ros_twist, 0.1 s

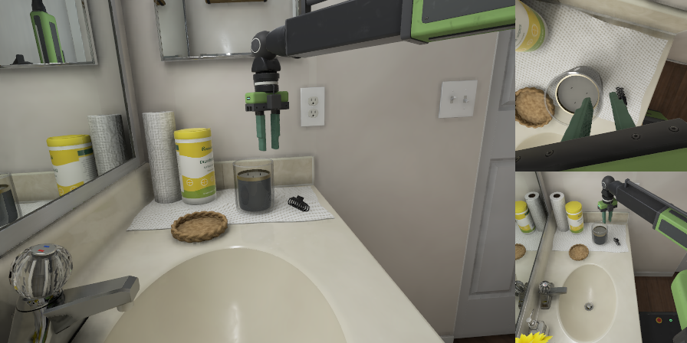R 618 491 983, 0 0 -100, 45 -89 0, 30. Camera -162 556 1111, 97 -4 -25, -5 -100 -5

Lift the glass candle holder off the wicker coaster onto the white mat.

twist: {linear: {x: 0.000, y: -0.001, z: 0.090}, angular: {x: 0.00, y: 0.00, z: 0.00}}
gripper: {position: 0.030}
